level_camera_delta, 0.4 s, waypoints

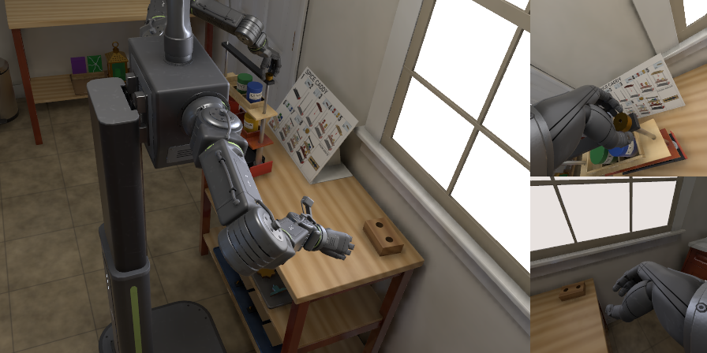R 283 938 924, 20 71 68, 96 0 -28, 24, tips 13 21 104, 18 58 106, 3 58 105, -11 58 103, -23 60 91. L 100 820 1542, 1 100 0, -71 0 -70, 36, tips 13 -15 104, 17 -64 105, 3 -65 105, -11 -65 102, -23 -66 92. Base. Camera 1240, 7 63 77, 99 -11 0

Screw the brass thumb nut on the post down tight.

R499500500 L499500501501499500495t500497500i500503500m500504500r500504500l500504500 B500500500
